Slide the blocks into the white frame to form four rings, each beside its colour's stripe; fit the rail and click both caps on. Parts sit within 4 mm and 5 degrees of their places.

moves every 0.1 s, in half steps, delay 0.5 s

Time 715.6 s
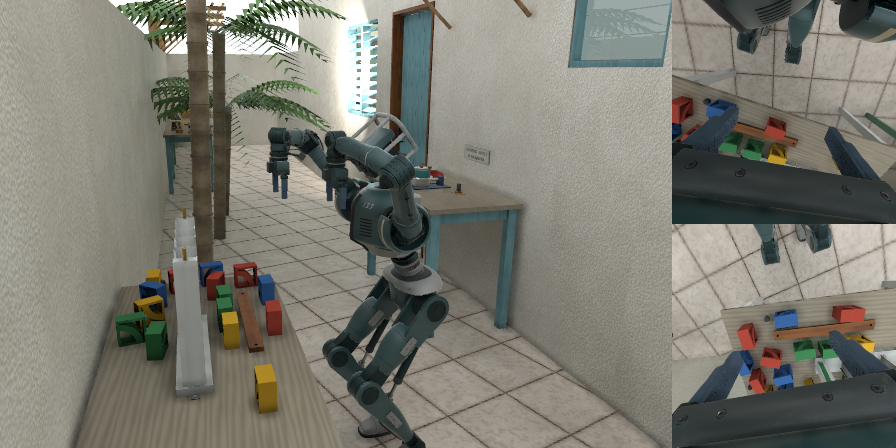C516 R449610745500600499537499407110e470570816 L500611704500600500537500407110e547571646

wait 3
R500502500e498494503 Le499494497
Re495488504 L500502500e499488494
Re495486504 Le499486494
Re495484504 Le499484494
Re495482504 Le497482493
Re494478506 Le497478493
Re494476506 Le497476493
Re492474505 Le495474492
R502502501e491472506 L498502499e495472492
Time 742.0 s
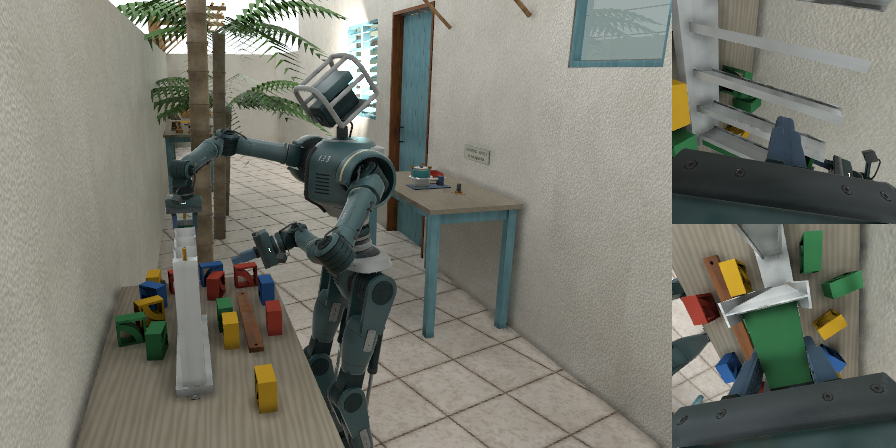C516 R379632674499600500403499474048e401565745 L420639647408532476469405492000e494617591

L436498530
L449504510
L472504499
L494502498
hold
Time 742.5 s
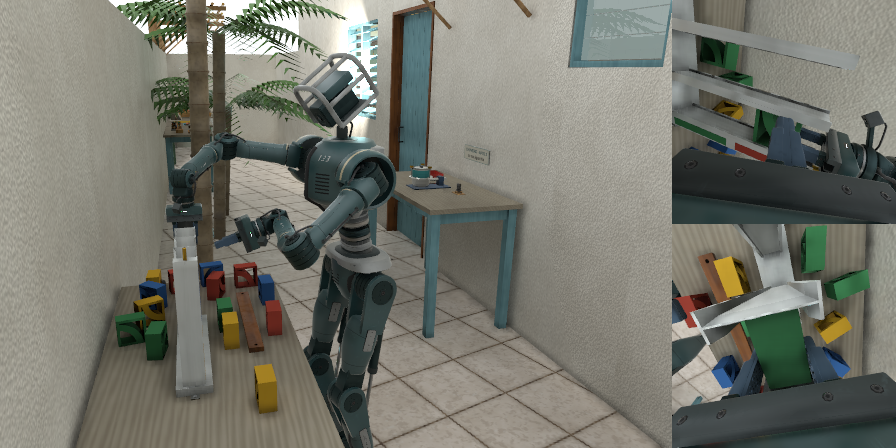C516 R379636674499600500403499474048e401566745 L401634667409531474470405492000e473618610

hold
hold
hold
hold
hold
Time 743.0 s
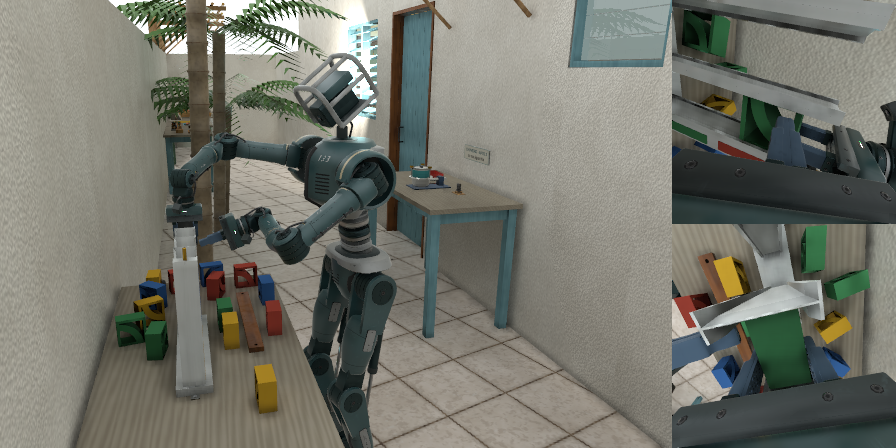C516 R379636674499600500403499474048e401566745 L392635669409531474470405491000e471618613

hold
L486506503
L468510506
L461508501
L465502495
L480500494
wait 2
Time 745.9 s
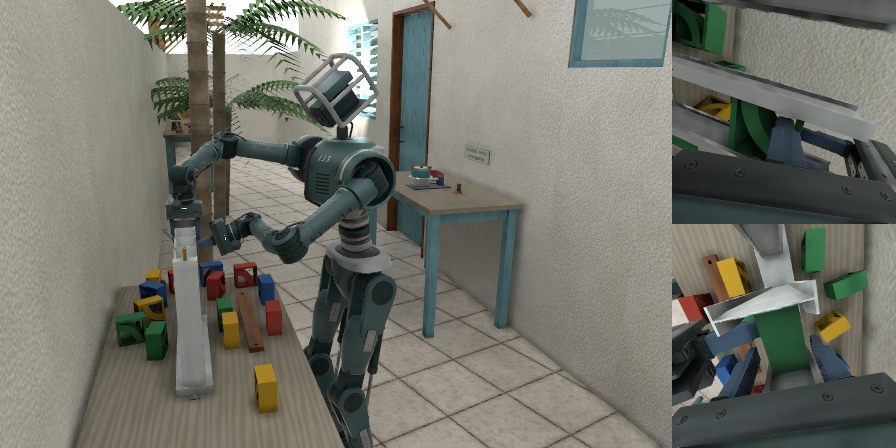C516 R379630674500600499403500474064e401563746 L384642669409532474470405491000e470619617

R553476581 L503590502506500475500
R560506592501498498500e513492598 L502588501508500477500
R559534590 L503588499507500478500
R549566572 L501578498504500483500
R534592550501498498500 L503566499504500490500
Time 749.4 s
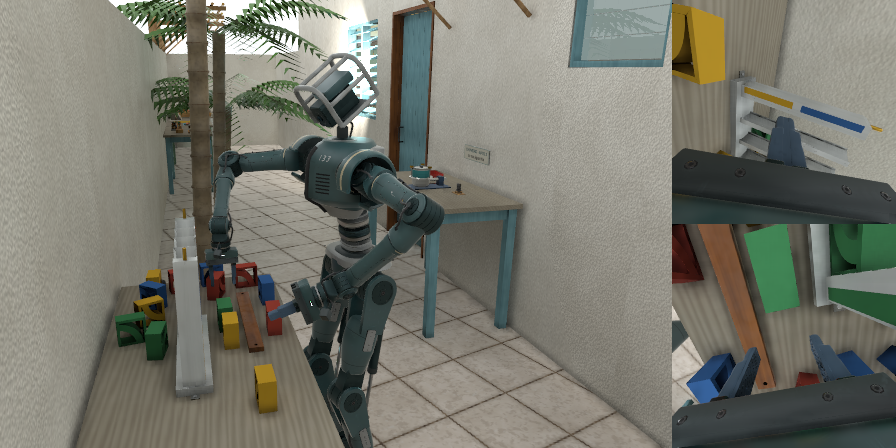C516 R399684705500600500405500470064e401586767 L458659586408535483466406494000e556584579

B500502500
B502508500
B503516500
B505524499
B505529499
B506531499
B506530500
B505527500
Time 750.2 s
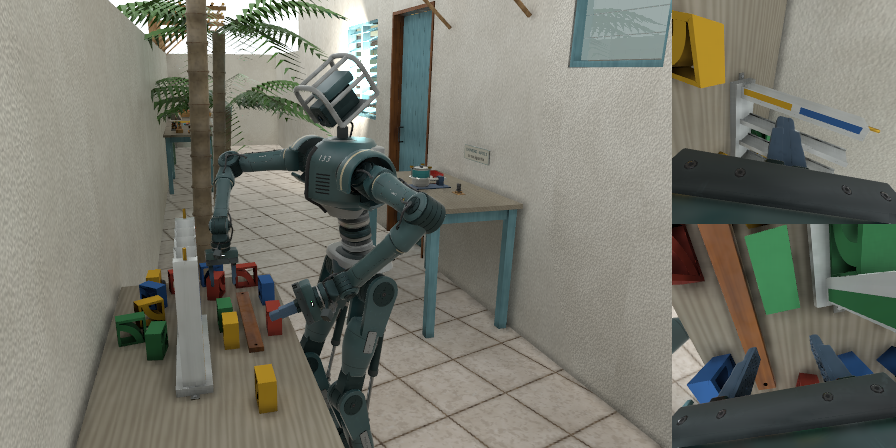C516 R399684703500600500405500470064e401586763 L458659584408534482466406494000e557585576

B504522500
B503516499
R499500502 B502508499
hold
hold
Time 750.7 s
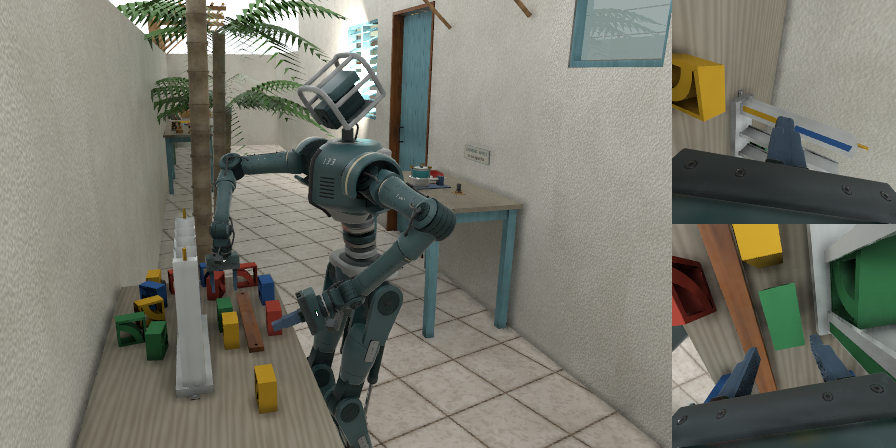C516 R404684687500600500405500470064e406586748 L462660568408535483466406494000e561585560

hold
hold
hold
hold
R500504500
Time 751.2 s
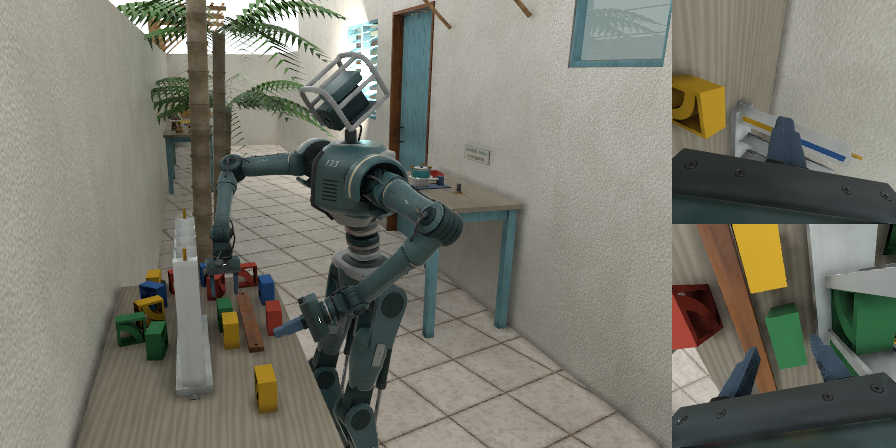C516 R405684682500600500404500470064e407586744 L464659563408535483466406494000e562585555

R497524498
R495546497500502500500
R498552499
R500546500
R500540500
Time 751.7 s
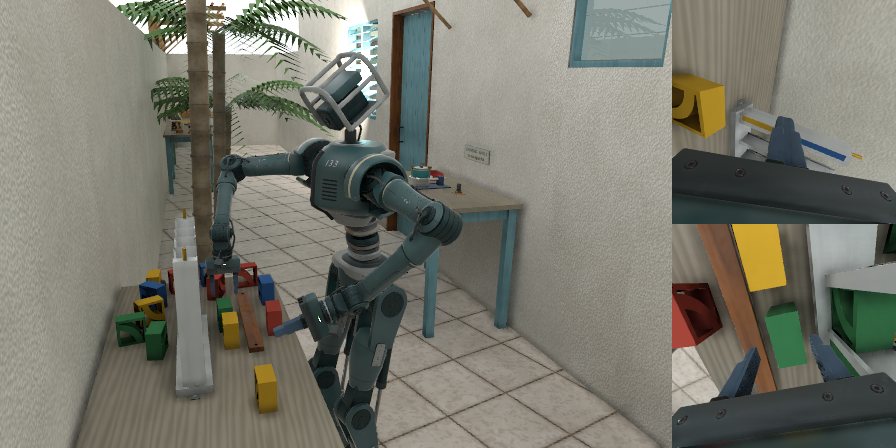C516 R405684682500600500404500470064e407586744 L464659563408534483466406494000e562585555

R501534498500500500460
R500520500500500500460
R500506500500500500460
R500500500500500500460
R500500500500500500460
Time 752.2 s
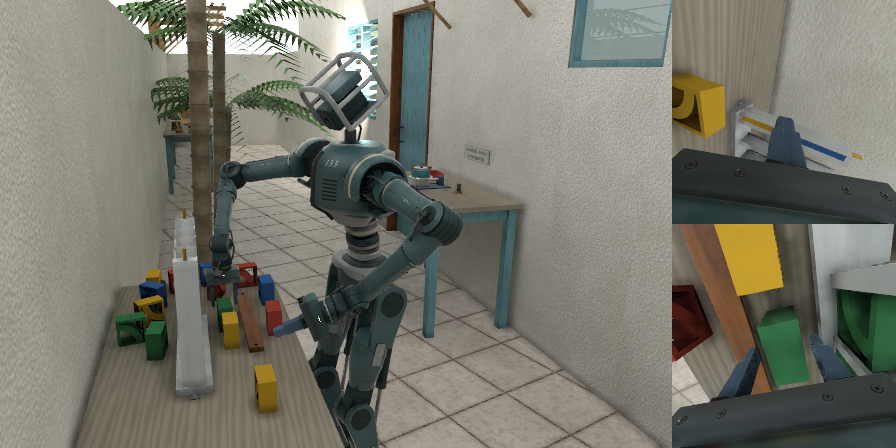C516 R404695682500600500404500471064e408594740 L464659563408535483466406494000e562585555

R500500500500500500490
R500500500500500500490
R500500500500500500490
hold
hold
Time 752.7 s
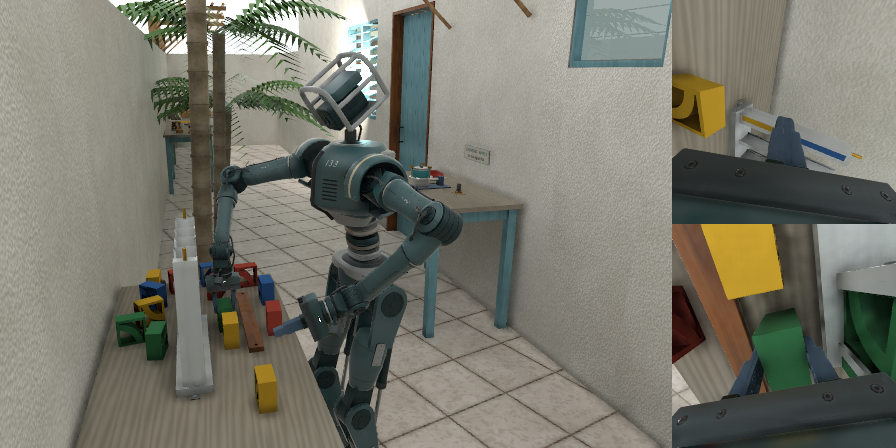C516 R404699682500600500404500471048e408595739 L464659563408534483466406494000e562585555

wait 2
R500476500
R500448500
R497414498e495448523
R498390499e496434528
R498378499e500432533
R500376500500500500500e505434534 Le501500498
R498372499e508436531
R498372499e511440531
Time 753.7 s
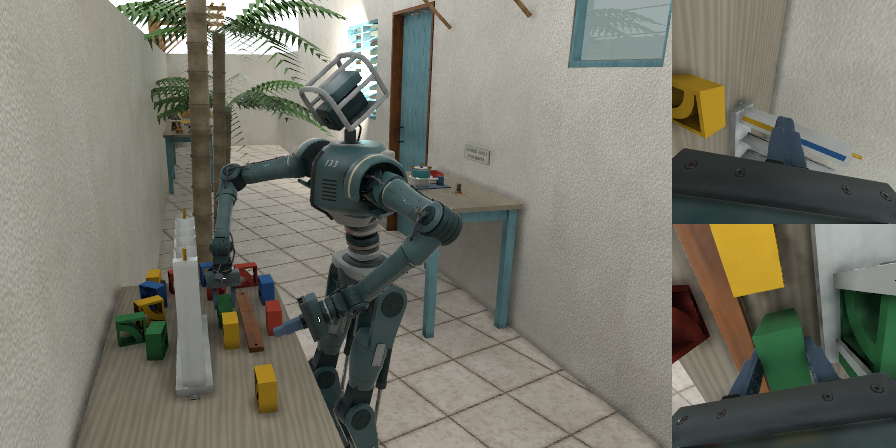C516 R404694682500600500404500471048e407592741 L463659563408535483466406494000e562585555

R498374499e513442525
R498374499e514444519
R498374496500502500500e515448514
R495374492e515448507
R492376486
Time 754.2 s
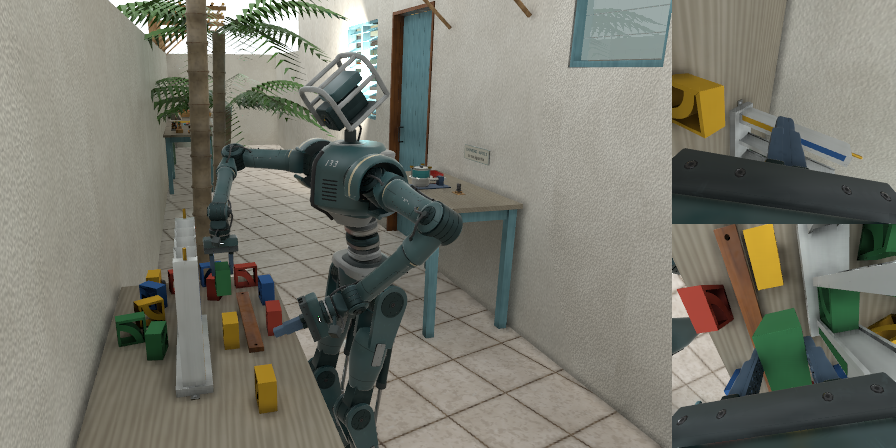C516 R404658682500600500404500471048e409572751 L464659563408534483466406494000e562584555

R488378478502500501500
R481390467
R474404451
R465428428e496464424
R454450409499502502500e494474401
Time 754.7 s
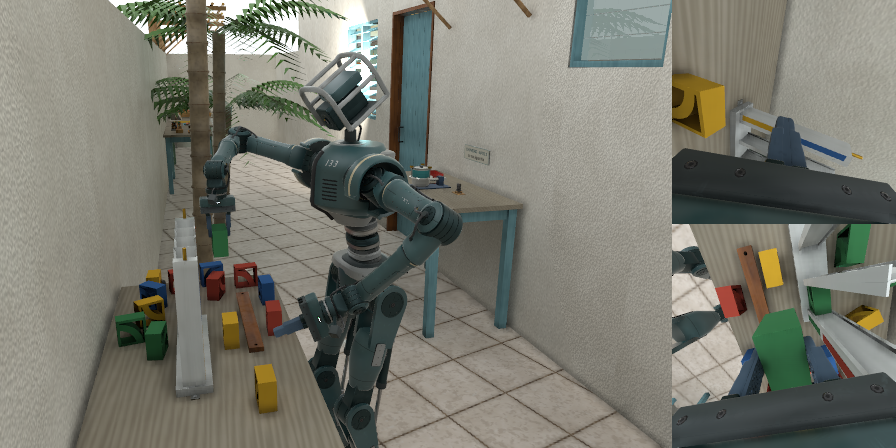C516 R404624681500600500404500472048e413557755 L464659563408535483466406494000e562584555

R448468399e495488388
R451482398e500500384
R460492418e504506403
R472496444e506506431
R484498473
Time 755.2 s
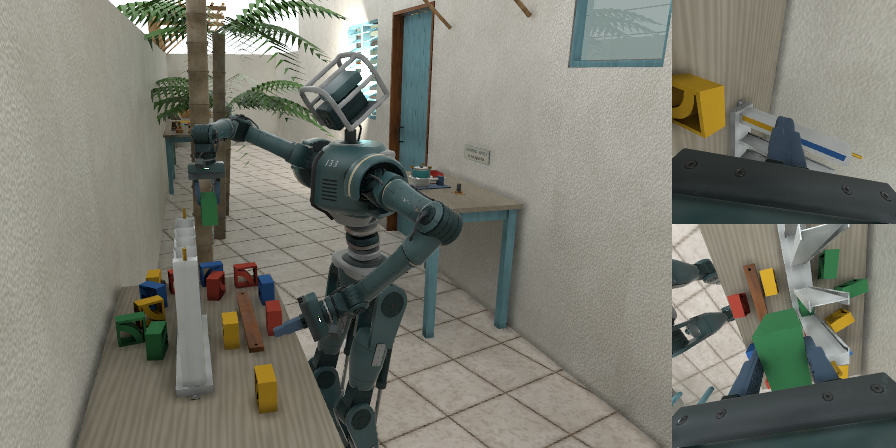C516 R397598667501600500404501472048e412547737 L464659563408534483466406494000e562584555

R494500494
hold
hold
R502516501 L486492526
R503534502 L470484554
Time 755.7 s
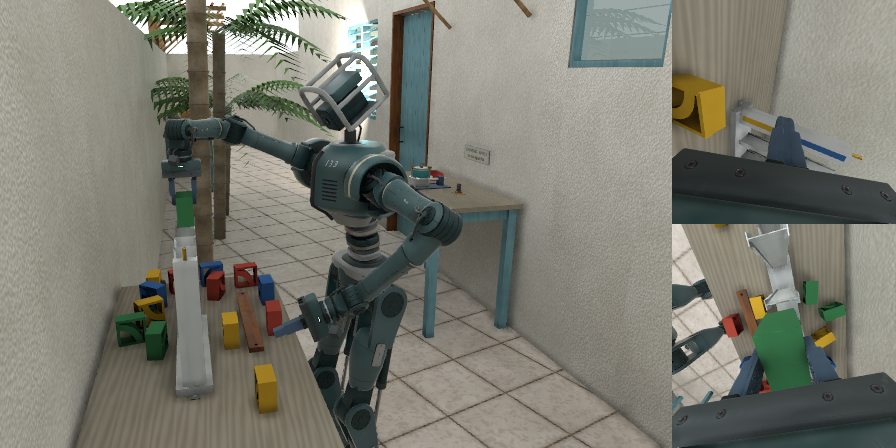C516 R387595645500600500404500473048e413548715 L464659563408535483466406494000e562584555

R501538503 L460478574
R499532502500502500500 L453474586499498502500
R502528501 L449472591
R502530501 L451474592500498500500
R502542501 L451474592499498502500
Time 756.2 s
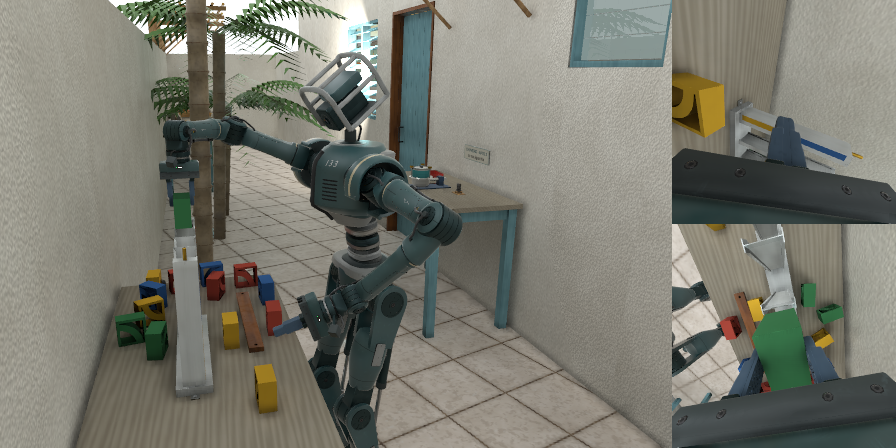C516 R387596645500600499404500473048e413549715 L462659565408534483466406494000e561585555

R500556500 L449472591499498502500
R502570501 L449472591
R502578501 L449472591499498502500e397566527
R502578501 L449472591e392562540
R500568500 L449474591499498502500e393558553
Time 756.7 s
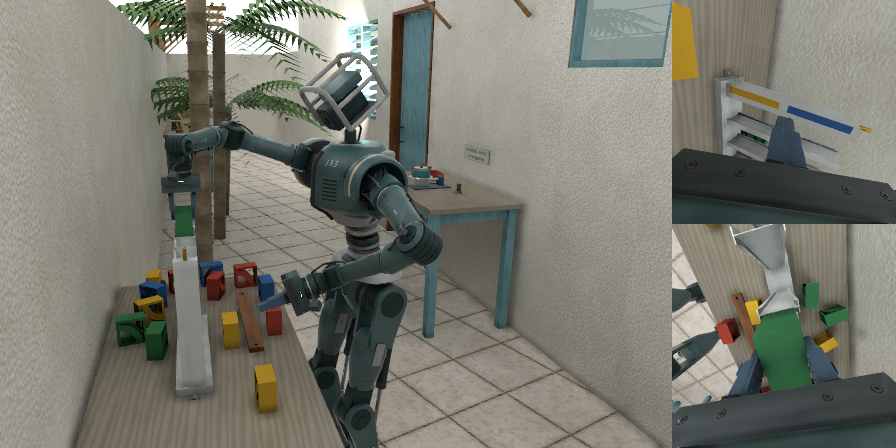C516 R387608645500600499403500474048e410555717 L448651591408534481467406493000e545602554

R502550501 L450474589501496503500e395554564
R502534501 L450474589e399546573
R502514501 L449472591499498502500e403536578
L445472591499498502500e409526584
L440476587e417516587
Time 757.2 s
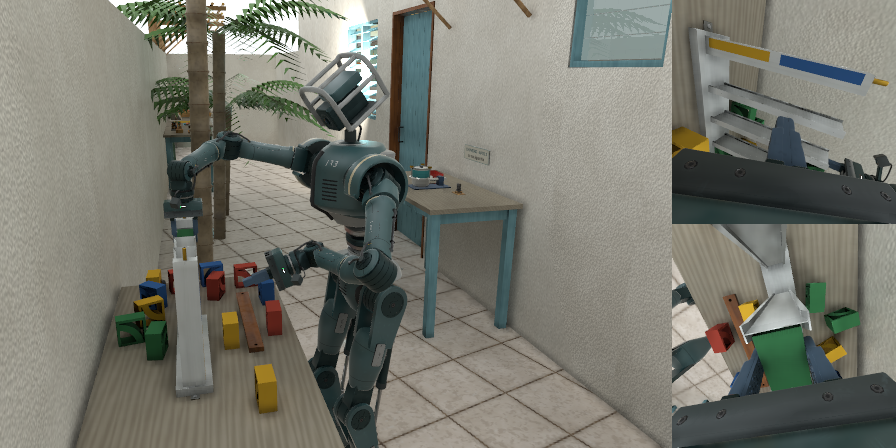C516 R387629645500600499403500474048e408564717 L434644616408533478468406493000e517620563

L436480582501498503500e425506585
L428484573
L423490562
L429500538500500500500
L444504514
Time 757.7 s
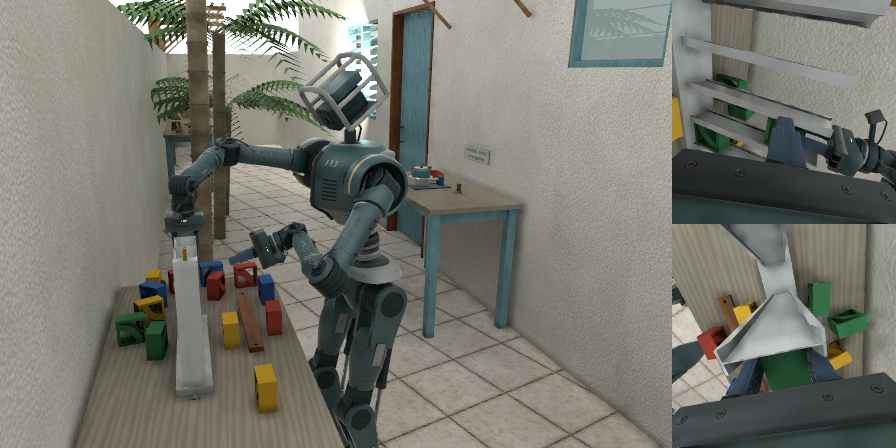C516 R387635645500600499403500474048e408566716 L419637640408532476469405492000e491629585

L470504502
hold
L501502498
hold
L501500498
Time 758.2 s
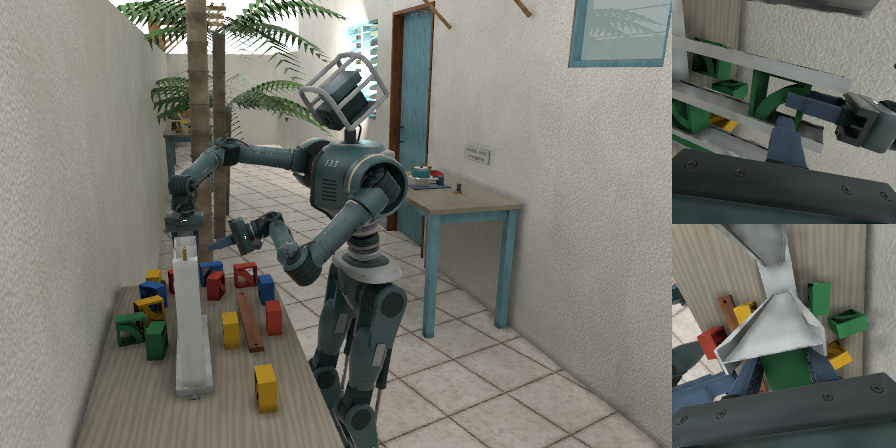C516 R387635645500600499403500474048e408566716 L399634656409531474470405492000e478627602

hold
L492502497
L474508496
L462510493
L461506490
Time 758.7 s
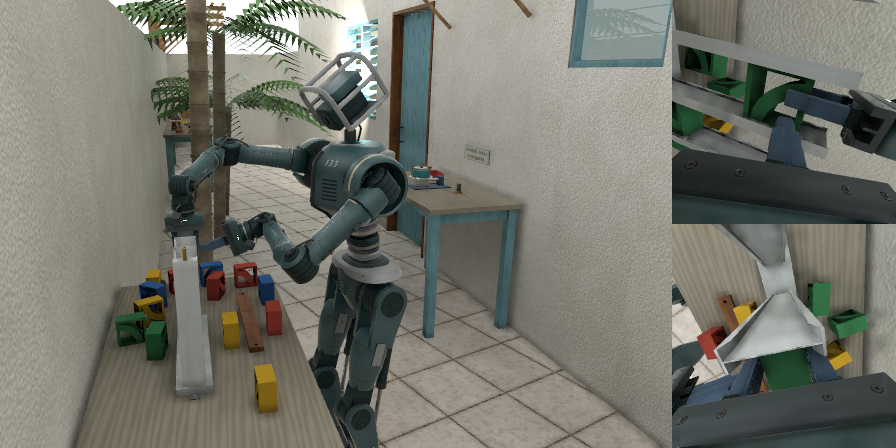C516 R387635645500600499403500474048e408566716 L397635656408531474470405492000e478627602

L472500492
L488498497
hold
hold
R501500498498500499516
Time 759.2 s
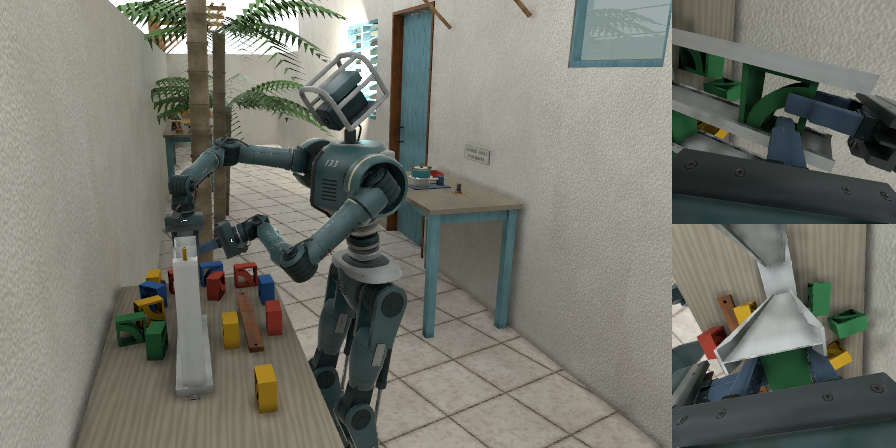C516 R387635645500600500403500474048e408566716 L390637654408531474470405492000e476626602

hold
hold
R501500503
R501496503 L502500501
R500476500 L502520501
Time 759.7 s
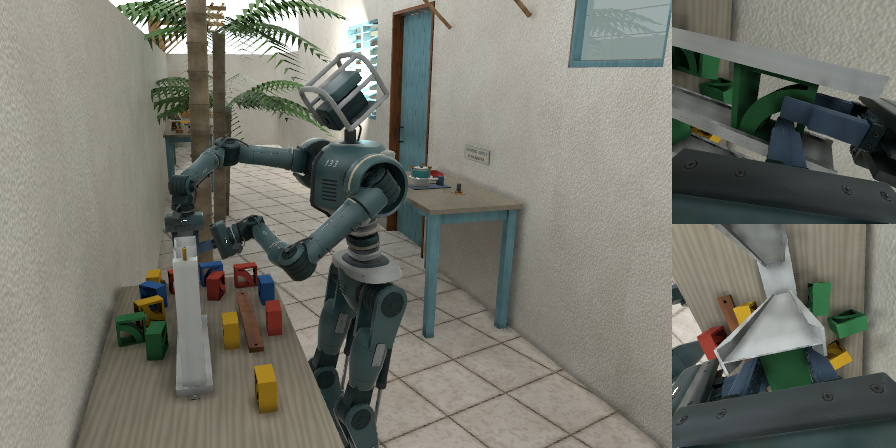C516 R387635645500600499403500474053e408567716 L388637654408531474470405492000e476626603

R500452500 L502544501500500500500e507508504
R500428500 L502566501502500494500e507512507
R499412502 L502580501504500486500
R502420508 L501588498506498480500
R508440521e507462519 L501590498505500477500
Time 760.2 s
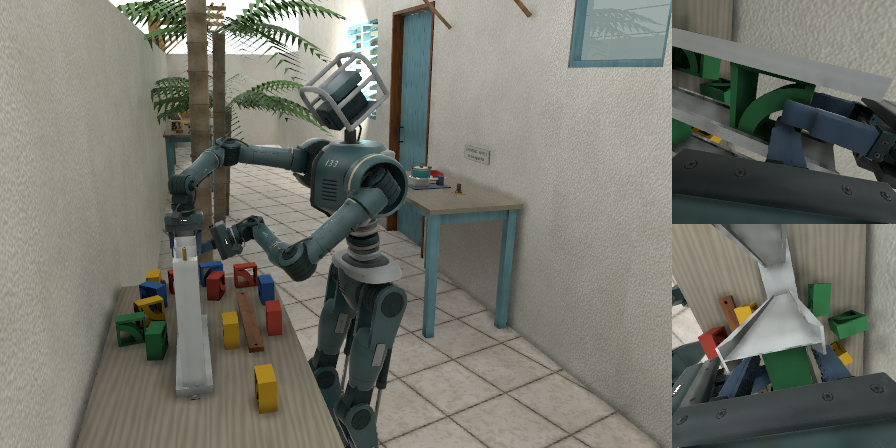C516 R387633645500600499403500474064e408566717 L388639654408531475470405492000e476626603

R517464551 L503592499506500475500
R527482581502498501500 L503590499508500477500
R532498603502496501500 L502590501508500477500
R536510611501494498500 L502588501505500477500
R538524612501494498500 L503578499504500483500e498504522
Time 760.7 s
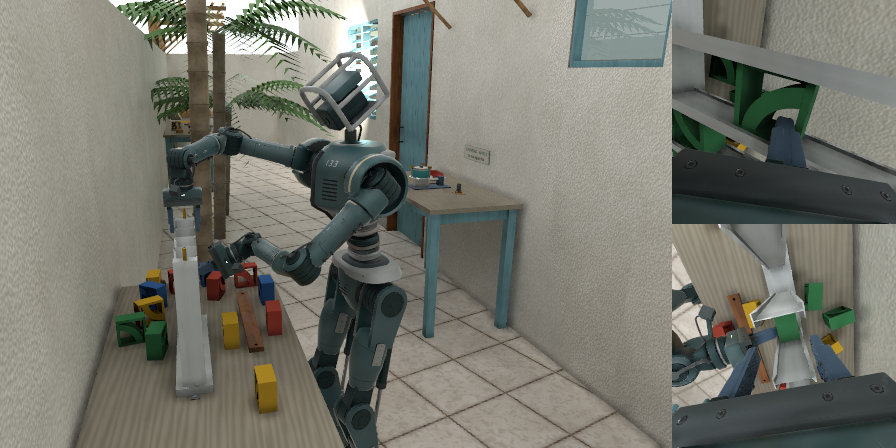C516 R388613647500600499404500474064e410556720 L388661654414544476457410488000e479631606

R536538608501494498500 L501566498504500490500
R530556590501494498500 L500548500
R524572570501494498500 L500534500
R517592551501494498500 L498524499
R514610537500494500500e504538524 L501518498
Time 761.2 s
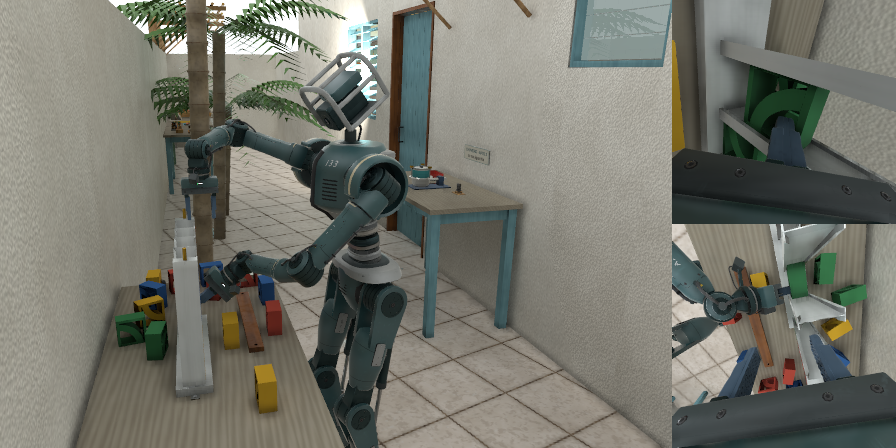C516 R396613674500600499405499470064e412554748 L389686654425562479440422483000e480634612

R510618525500494500500 L515502502
R506618516500494500500 L532482506
R504618509500494500500 L544470497
R502618504500494500500 L552466481
R502616501500494500500e483546470 L562464451499500502500
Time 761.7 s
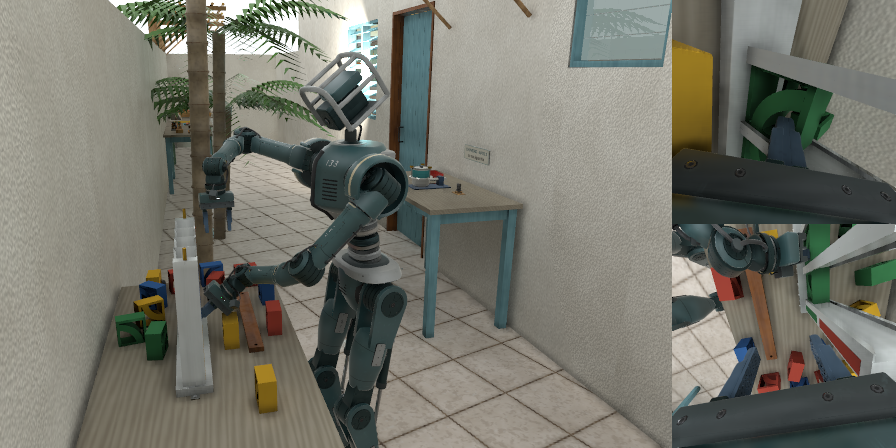C516 R402636692500600500406500465064e415565765 L389696654426564479439423483000e481635616

R502610501e485542467 L570464424497502505500
R503586499500498500500e491538473 L572466406496504510500e564488391
R501558498500498500500 L569468402498502511500e572478394
R500528500 L568470401497502512500e578470403
L570472400497504512500
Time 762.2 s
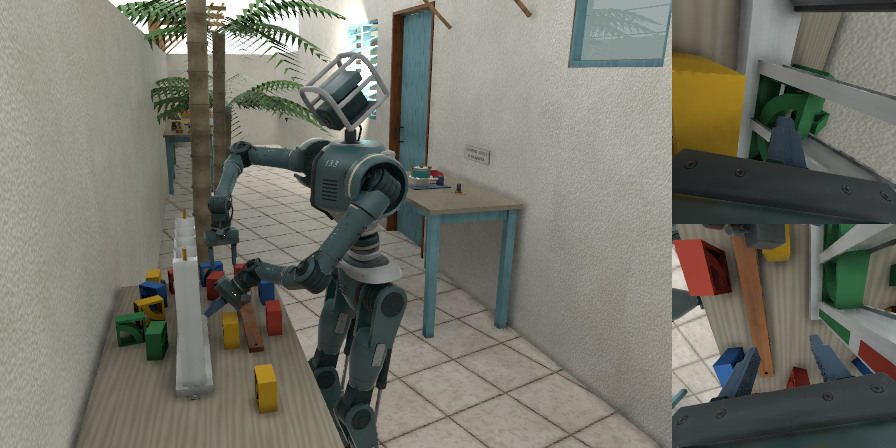C516 R403669695500600500409500459064e412578760 L401688650425563479439422483000e488637603

R500500500 L569470399497504512500
L568470401497502512500
L567468403497502512500
L568468401497502512500e596430442
L568468401497502512500
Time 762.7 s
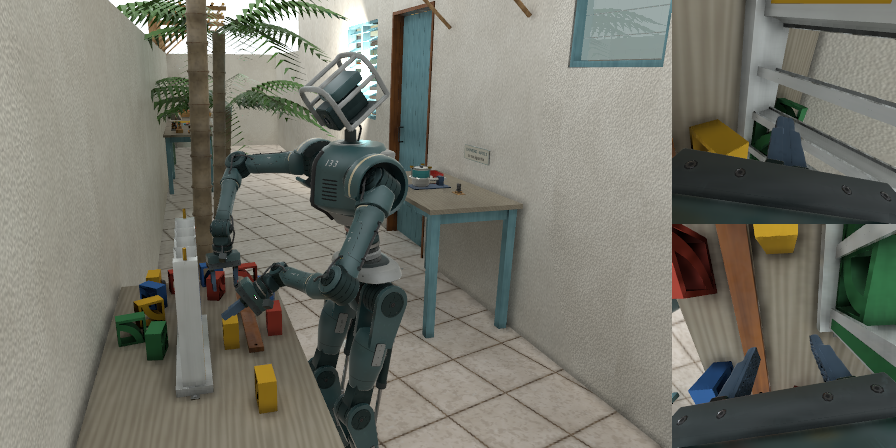C516 R403683695500600500409500458064e410585756 L421678623419555480447416487000e509631575

L568470401497502512500
L569470402497502512500
L568470401497504512500
L567470403498502511500
L563472408498500506500
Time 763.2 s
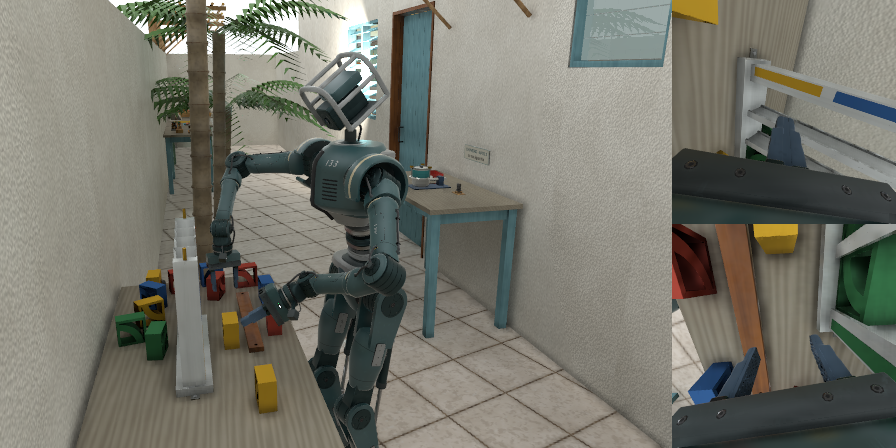C516 R403683695500600500409500458064e410585756 L440670596412544481457410491000e537614558

L551478428500500504500
L534486450
L516492475
L505498492500500500500
hold
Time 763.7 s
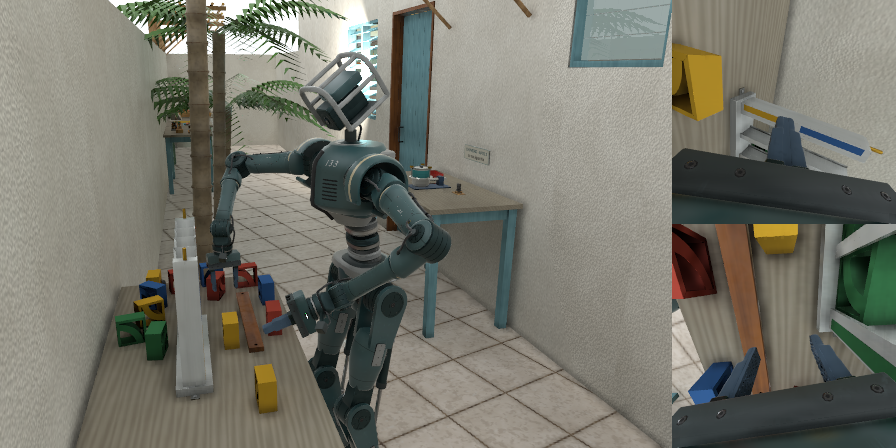C516 R403683695500600500409500458064e410585756 L459661570408535482465406494000e559591555

hold
hold
hold
L497500501
hold
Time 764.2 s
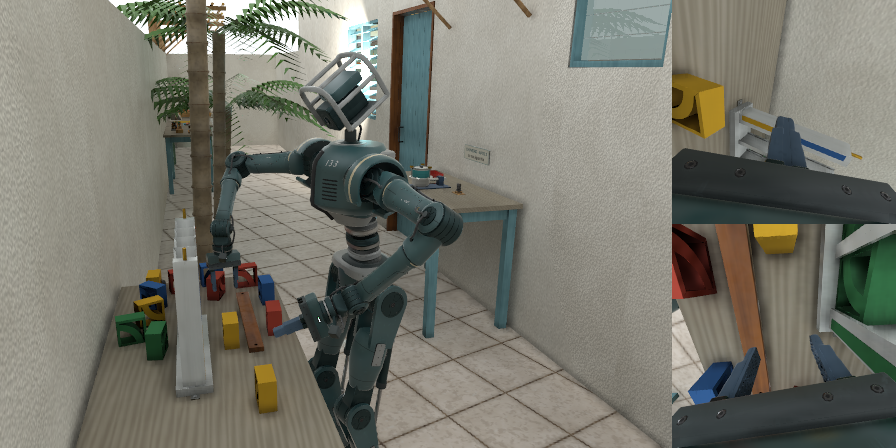C516 R403683695500600500409500458064e410585756 L463659563408534483466406494000e562585555

hold
L498500499
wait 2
B500501500
B501504498
B502509496
B503514494
B504519492
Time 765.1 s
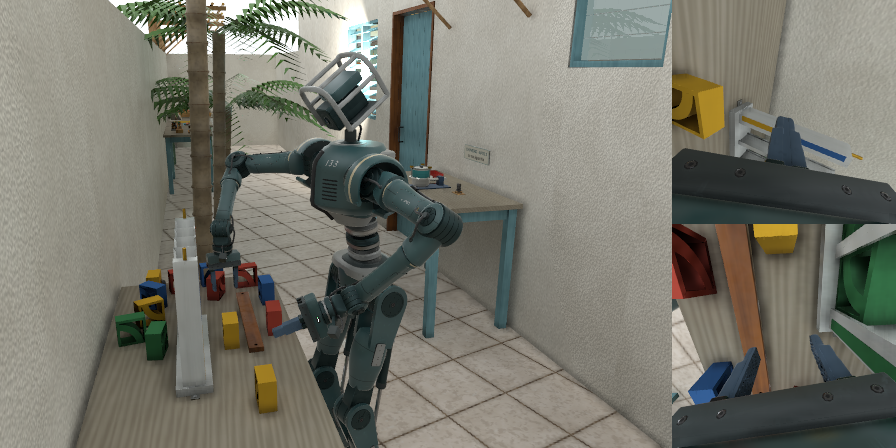C516 R403683695500600500409500458064e410585756 L463660563408534483466406494000e562585555

B506523490
L500500500 B507527489
B507530488
B507532487
B508534486
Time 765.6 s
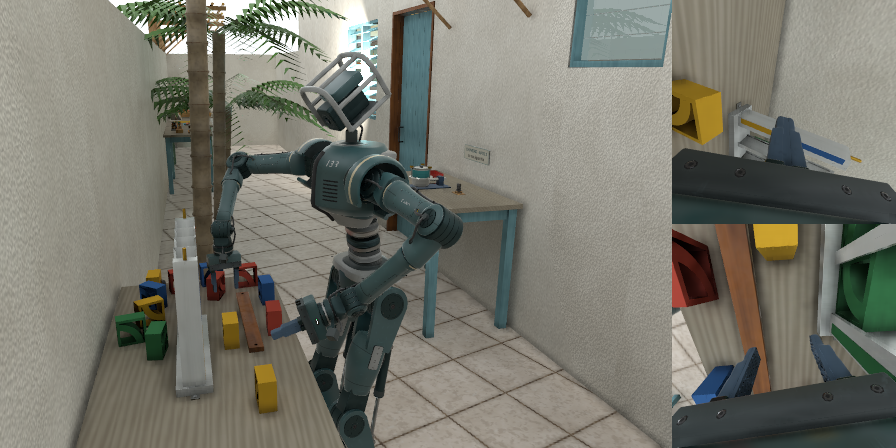C516 R404683691500600500409500460064e413585752 L462659558407534484466406494000e561585549

B509535485
B509536484
B509536484
B508535485
B508534486
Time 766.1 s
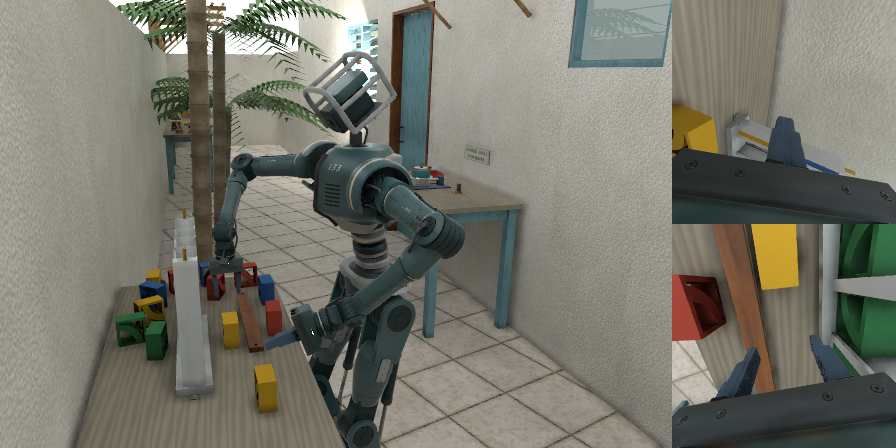C516 R408683681500600500407500464064e418585743 L460659546407534488466406496000e559585534

B508532487
B507530488
B506527489
B505523490
B505519491
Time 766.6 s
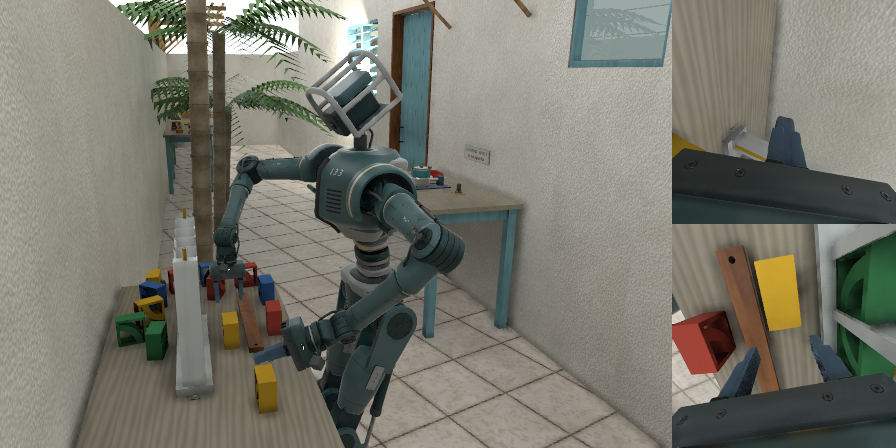C516 R412683666500600500405500470064e427585726 L455659528406534494466406498000e553585508

B504515493
B502510496
B501505498
hold
hold
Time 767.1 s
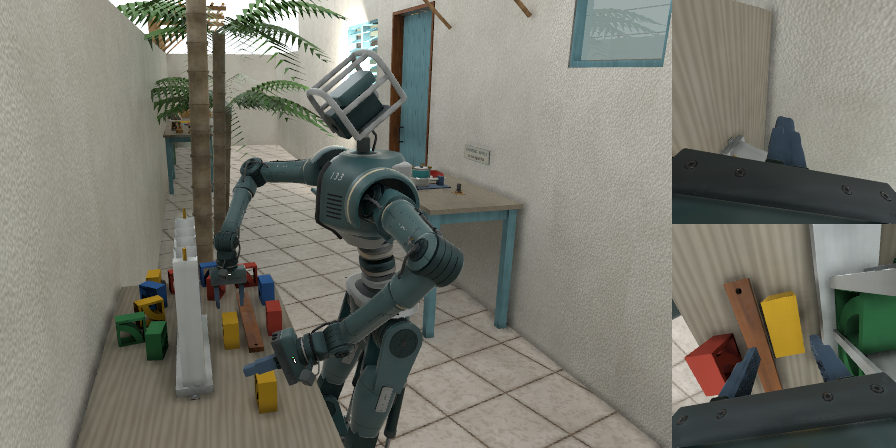C516 R414683657500600500404500474064e432585715 L452660516406534498466406499000e548585493

hold
hold
R505500489
R507500481
R507500485
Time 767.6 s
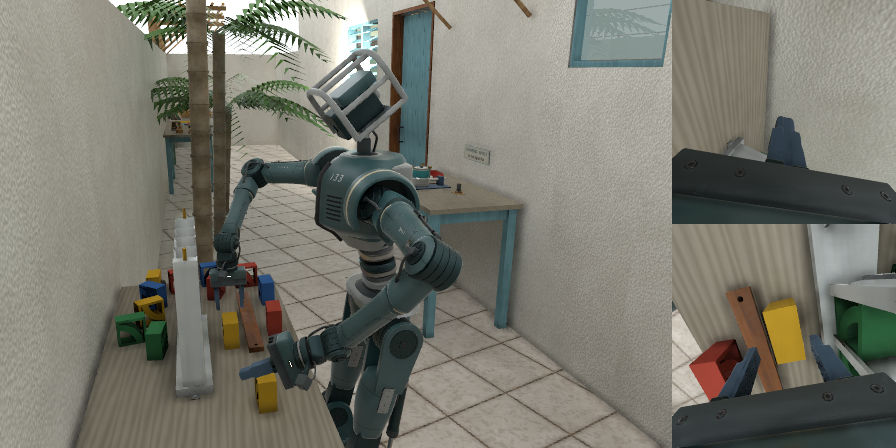C516 R415683655500600500403500475064e432585713 L451659514406534499466406500000e547585490

hold
hold
hold
R496524500
R493548500
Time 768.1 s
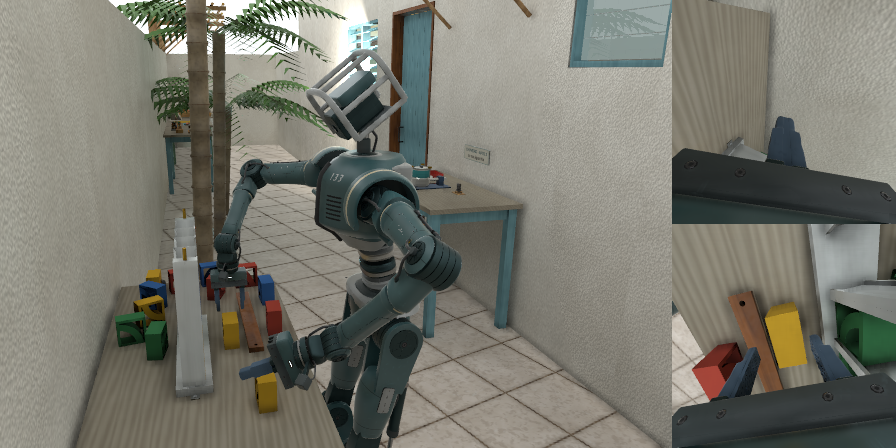C516 R416683652500600500403500475064e432585711 L451660514406534499466406500000e547585490

R496554500500502500500
R499546502
R500540500
R500536500500500500460
R500522500500500500460
R500506500499500502460
